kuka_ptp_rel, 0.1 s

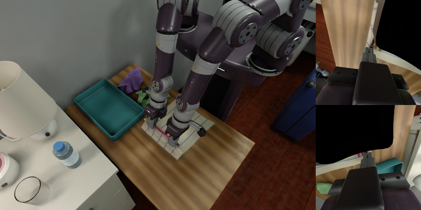R joints -26 17 82 62 -63 8 -3, 415 -47 69, 29 0 -96, 96 1 29, 2. L joints -21 21 75 69 -89 6 19, 420 75 66, 29 0 -96, -96 0 -29, 2. Torso joints 810. Base. Camera 706 275 790, -43 -42 -80, -68 73 -2

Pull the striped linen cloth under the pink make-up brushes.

R: PTP_REL {A1 -0.58, A2 -2.54, A3 4.75, A4 -2.93, A5 -1.37, A6 0.48, A7 2.24}
R: GRIP(3.1)
L: PTP_REL {A1 -0.85, A2 -1.72, A3 2.94, A4 -1.37, A5 -1.56, A6 1.25, A7 2.12}
L: GRIP(2.8)
